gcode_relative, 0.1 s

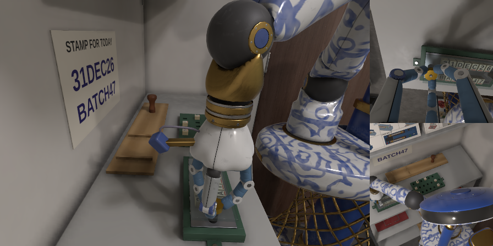R 430 359 55, 0 0 -100, -39 -92 0, 19, tips 0 -17 144, 15 5 144, -16 11 146. Base. Camera 492 611 307, -3 -91 -40, -100 0 5

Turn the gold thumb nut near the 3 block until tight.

G91 G1 X0.0 Y0.0 Z0.0 A0.0 B0.0 C0.0 S3.5
M100 (thumb) 0.0 -3.6 2.4
M100 (index) 5.4 -1.7 3.5
M100 (middle) -2.3 5.2 4.1
